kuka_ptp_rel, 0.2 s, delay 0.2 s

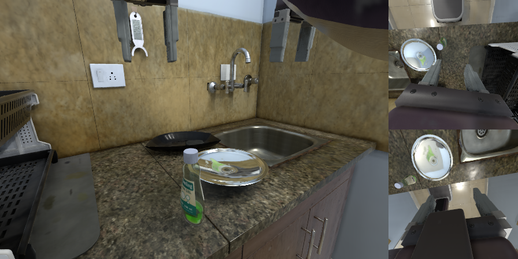R joints 16 11 15 120 -1 28 -16, 378 -279 1154, 8 -3 -100, 1 -100 3, 94. L joints -22 27 2 112 0 39 9, 410 45 1151, 0 0 -100, 24 97 0, 56. Torso joints 880. Camera 124 150 1116, 81 -51 -28, -54 -84 -3

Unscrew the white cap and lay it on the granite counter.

R: PTP_REL {A1 -2.29, A2 -0.14, A3 5.71, A4 2.91, A5 -2.59, A6 -15.72, A7 2.83}
L: PTP_REL {A1 -0.96, A2 1.56, A3 1.49, A4 -0.46, A5 0.34, A6 -2.82, A7 -19.48}
